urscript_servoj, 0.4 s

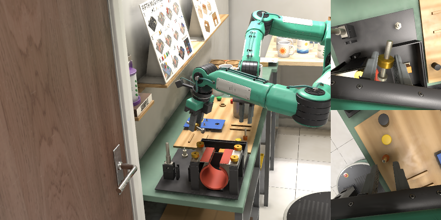R joints 103 -12 -106 89 100 -57 23, 428 262 93, 2 26 -97, 97 -24 -5, 27. L joints 103 82 -96 101 91 -82 2, 552 533 178, 24 -4 -97, -29 -96 -3, 29. Torso joints 567. Base. Camera 69 1851 849, 38 -84 -39, -92 -38 -7
servoj([1.7935, -0.2113, -1.8500, 1.5599, 1.7414, -0.9986, 0.4067]) # right
rq_move(193) # right
servoj([1.8007, 1.4289, -1.6816, 1.7693, 1.5803, -1.4328, 0.0385]) # left
rq_move(188) # left
set_torso([0.567])
set_base([0.000, 0.000, 0.0000])

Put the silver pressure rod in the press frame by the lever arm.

servoj([1.7869, -0.2349, -1.8621, 1.5566, 1.7045, -0.9869, 0.3670]) # right
servoj([1.7757, 1.3152, -1.6843, 1.3902, 1.5970, -1.6300, 0.1266]) # left
rq_move(211) # left
